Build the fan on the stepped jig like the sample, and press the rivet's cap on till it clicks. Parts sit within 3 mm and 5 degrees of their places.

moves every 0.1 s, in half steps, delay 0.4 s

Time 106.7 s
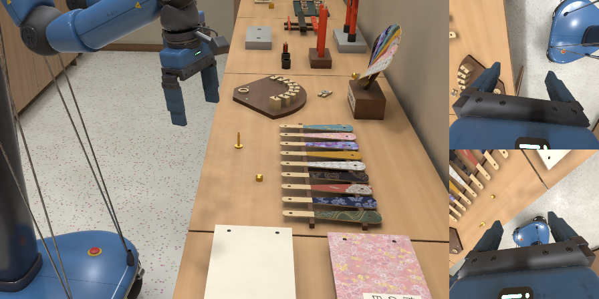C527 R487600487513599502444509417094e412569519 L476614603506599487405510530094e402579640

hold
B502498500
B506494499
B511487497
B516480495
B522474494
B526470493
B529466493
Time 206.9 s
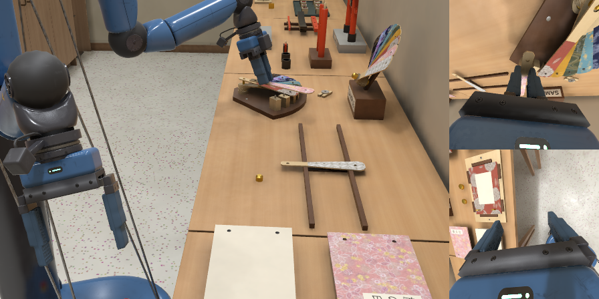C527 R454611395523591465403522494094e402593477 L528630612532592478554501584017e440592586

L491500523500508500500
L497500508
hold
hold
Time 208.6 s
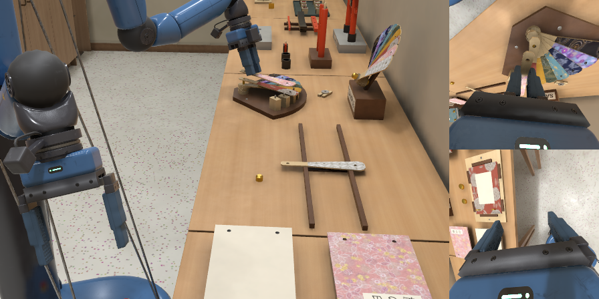C527 R454611396523591464403522494094e402593477 L522631627529592474566500575017e444590593

L538498402500472498500
L539498404498472498500
L538500402498472500500
L538500402500472500500
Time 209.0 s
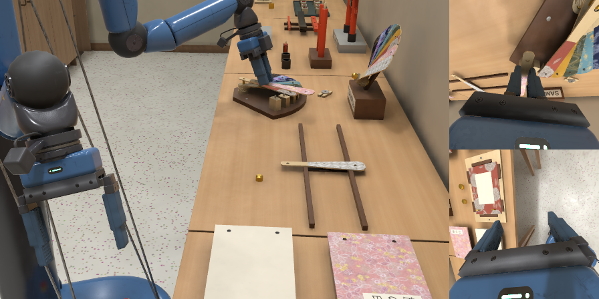C527 R454611395523591464403522494094e402593477 L531630606533592481550500587017e440592585

L539504404500474498500
L536518412498474498500
L527538423498478500500
L517558451500486500500
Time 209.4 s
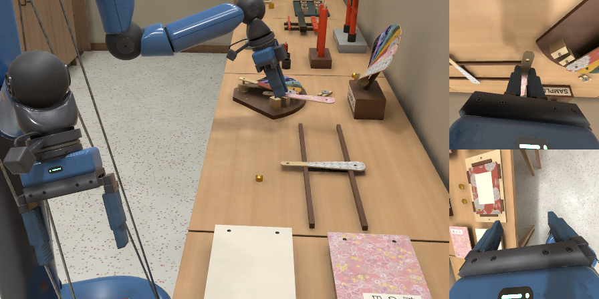C527 R454611396523591464403522494094e402593477 L539630585537592489530500595017e440592582

L507570479
L501558496
L500536502
L500516502
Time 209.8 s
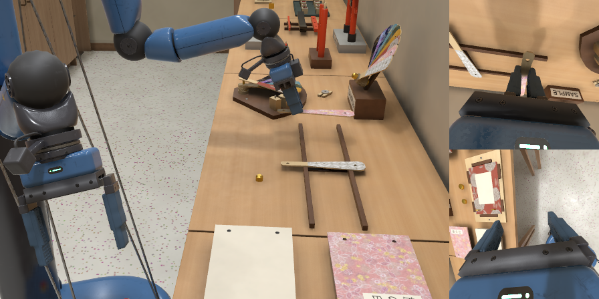C527 R454611395523591464403522494094e402593477 L546633567539592495513500599017e445591578

hold
hold
hold
L498500502500498500517
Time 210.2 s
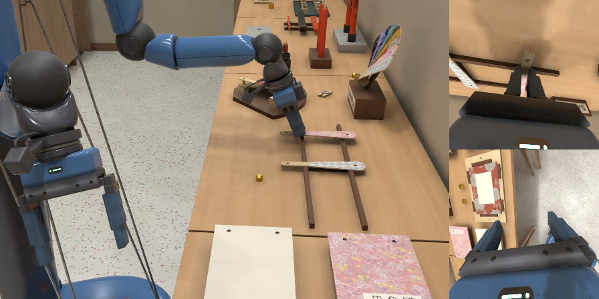C527 R454611395523591464403522494094e402593477 L548646562539592497509499600017e446591577

hold
hold
hold
hold
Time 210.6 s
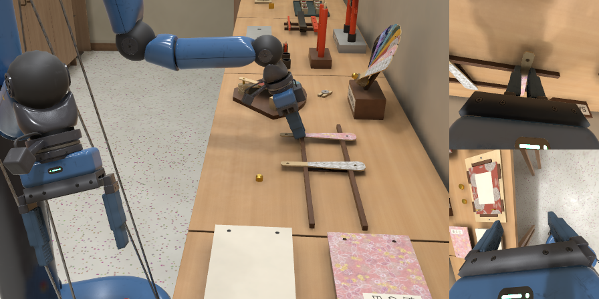C527 R454611395523591464403522494094e402593477 L548648562539592497509499600017e446591577

hold
hold
hold
L500488500
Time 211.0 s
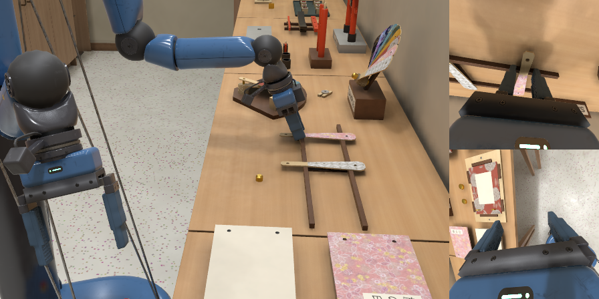C527 R454611395523591464403522494094e402593477 L548648562539592497508499600034e446591578

L500468500
L497444508500502500500
L490424526500506500500
L481430551500510502500
L471460577498514502500
L463486594498516502500
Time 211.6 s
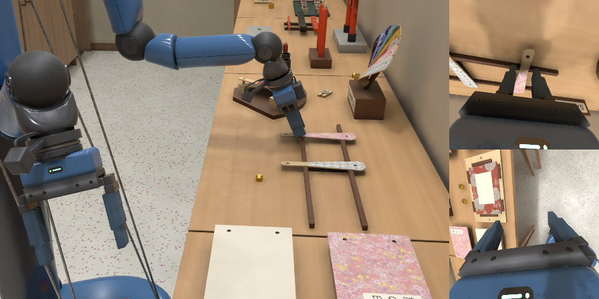C527 R454611396523591464403522494094e402593477 L548646562539592497508499600034e446591578

L462496600500518502500
L462500602502518502500
L462500600502518500500
L462502598500518502500
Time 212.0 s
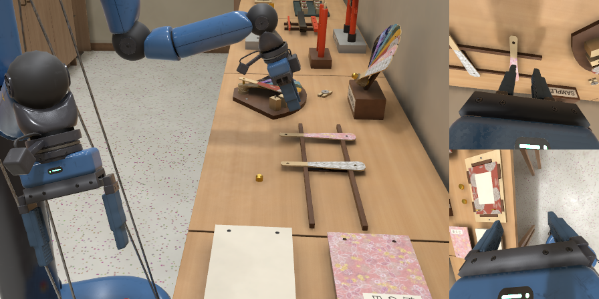C527 R454611395523591465403522494094e402593477 L544631573538592494515500599034e443592580

L462500600500518502500
L464500600502518502500
L462502600502518502500
L463500596502518502500
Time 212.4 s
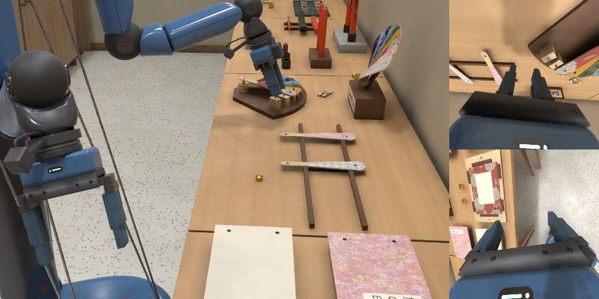C527 R454611396523591464403522494094e402593477 L535631595536593489529500596034e438592583

L466500590502516502500
L474500572502512502500
L482500547500508502500
L491500523
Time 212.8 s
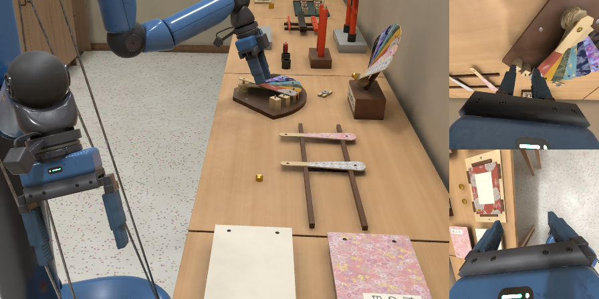C527 R454611395523591464403522494094e402593477 L527631617534593484542500591034e440592587

L495500509502502500500
hold
hold
hold
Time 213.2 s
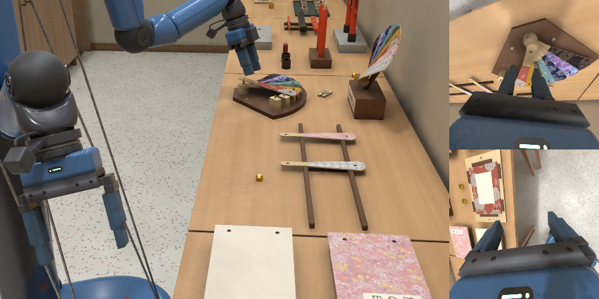C527 R454611396523591464403522494094e402593477 L521631633531593481551500586034e443591593

hold
hold
hold
L508514497
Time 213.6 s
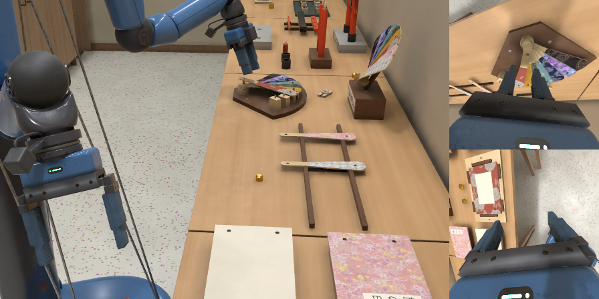C527 R454611395523591464403522494094e402593477 L520631634531593482552500586034e443591593

L511528494498500500500
L509532495
L504526497
L500516500
hold
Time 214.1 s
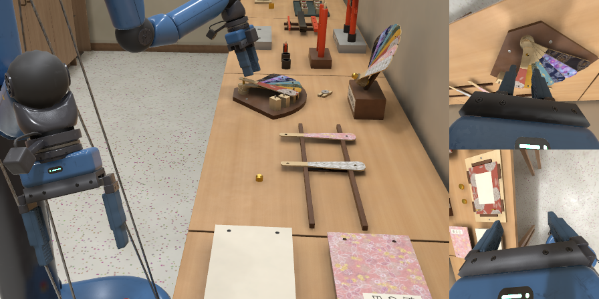C527 R453611395523591464403522494094e402593477 L521633634531593482552500586034e443591593

hold
hold
L500498500500500500466
hold
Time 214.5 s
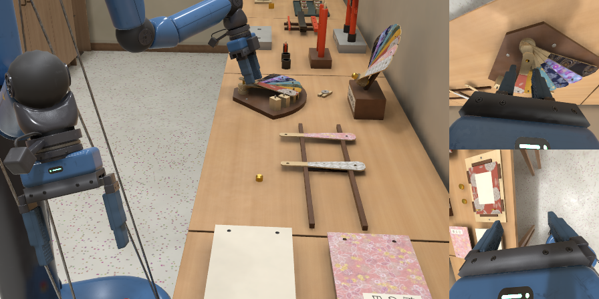C527 R454611396523591464403522494094e402593477 L522638633531593481552500586034e444591593

L500500500
hold
hold
hold
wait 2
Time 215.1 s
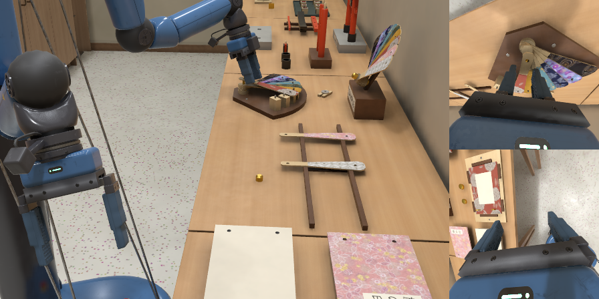C527 R454611396523591464403522494094e402593477 L522638634531593481552500586032e444591593

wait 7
L500498498500500502500
hold
L500500500500500502500
L500500500
hold
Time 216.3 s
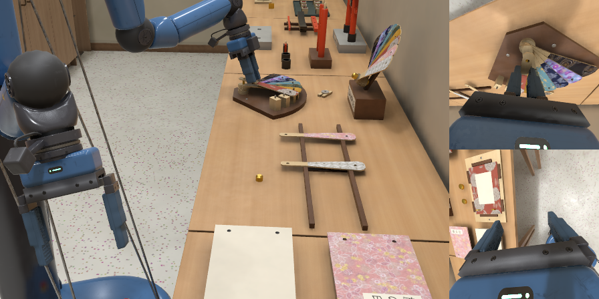C527 R454611395523591464403522494094e402593477 L522638633531593481552500586017e444591593

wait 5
L498500500502500500500
L498502500
L500504500500500498500
L500506500497500494500
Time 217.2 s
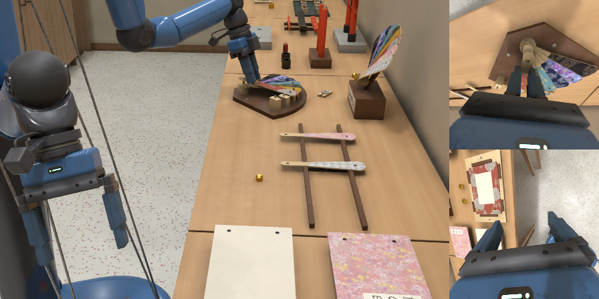C527 R454611395523591464403522494094e402593477 L522638633530594481551501586017e444590593

L500508500495500495500
L498508500495498495500
L500506500497498494500
L500506498497500494500
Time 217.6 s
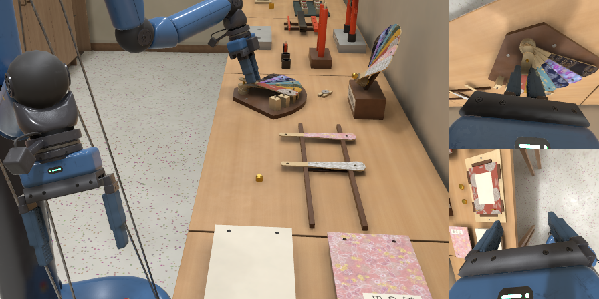C527 R454611395523591464403522494094e402593477 L522638633531593482551500586017e443591593

hold
hold
L500498502
hold
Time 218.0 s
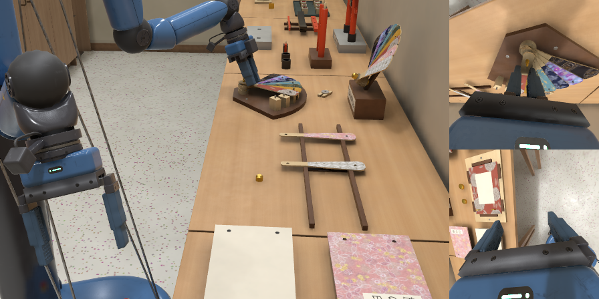C527 R454611396523591464403522494094e402593477 L522640633535591479551500586017e442591592

hold
hold
L500500500500500500519
hold
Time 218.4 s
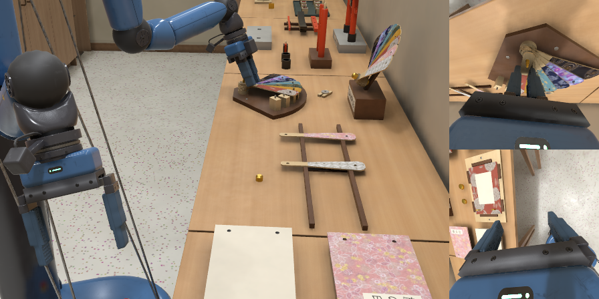C527 R454611395523591464403522494094e402593477 L522640633536591478551500586017e442591592

hold
hold
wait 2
L500490500
L498472500
